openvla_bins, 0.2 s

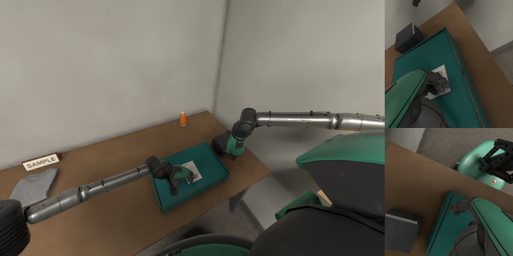R 180 75 616, -15 0 99, 12 99 1, 96, tips 15 -12 123, 24 106 124, 6 106 126, -10 40 66, -21 39 59. L -49 273 603, -7 82 56, -80 29 -52, 82, tips 15 2 125, 21 -95 125, 5 -95 125, -12 -97 122, -28 -97 106. Base. Head -26 41. Camera 688, 0 -75 -66

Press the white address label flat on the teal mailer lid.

128 128 128 128 128 128 255 128 128 128 128 128 128 128 128 128 128 128 128 128 128 128 126 125 131 128 128 128 223 128 128 128 128 128 128 128 127 128 128 128 128 128 128 128 128 128 128 128 128
